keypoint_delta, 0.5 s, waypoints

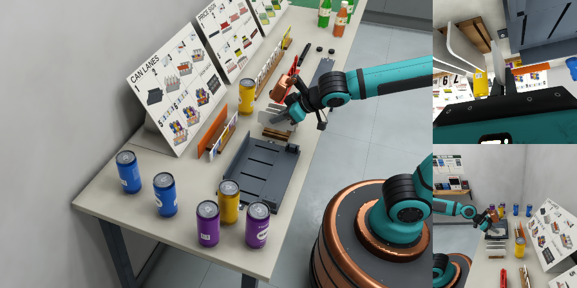R 183 762 967, -65 70 29, -40 0 -92, 4. Camera 861, 0 67 74, 100 1 0

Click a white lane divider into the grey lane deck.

R420472325498501495502501503
